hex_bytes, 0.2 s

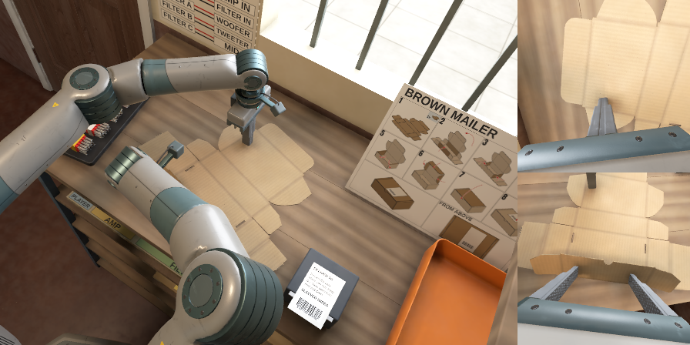R -96 854 455, 26 94 23, 66 0 -75, 120. L 56 873 685, 5 100 4, -52 6 -85, 0. Base. Camera 888, 8 83 55, 100 -10 0

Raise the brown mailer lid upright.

7FB8127807FB81F80A0F28178547FC800800800FF0800800800
